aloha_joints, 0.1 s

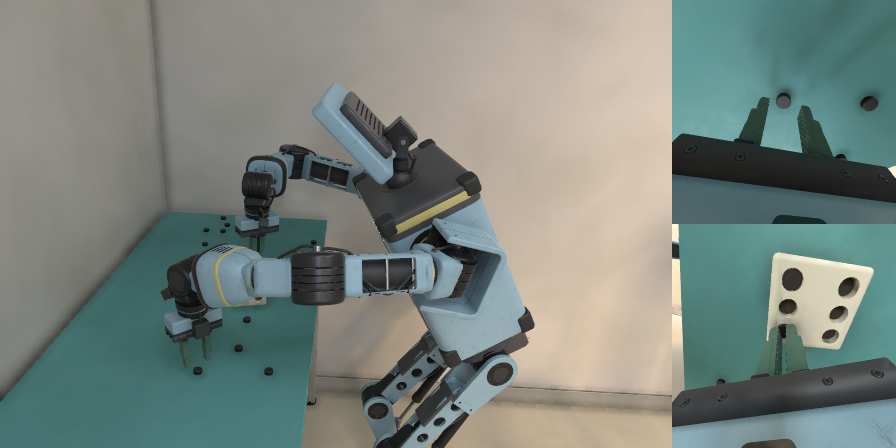R joints 126 36 -89 109 -84 93 -40, 471 -137 115, 2 -1 -100, 92 40 1, 7. L joints 134 28 -119 76 -71 74 -19, 607 214 40, -1 0 -100, -87 -50 1, 36. Torso joints 383. Base. Camera 477 1219 786, -15 -91 -39, -99 14 5
[2.330, 0.497, -2.071, 1.321, -1.239, 1.286, -0.331, 0.33, 2.206, 0.621, -1.554, 1.908, -1.459, 1.627, -0.690, 0.07, 0.383, 0.000, 0.000, 0.000]

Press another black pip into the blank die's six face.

[2.322, 0.493, -2.072, 1.312, -1.239, 1.284, -0.335, 0.33, 2.194, 0.621, -1.586, 1.910, -1.477, 1.595, -0.692, 0.08, 0.385, 0.000, 0.000, 0.000]
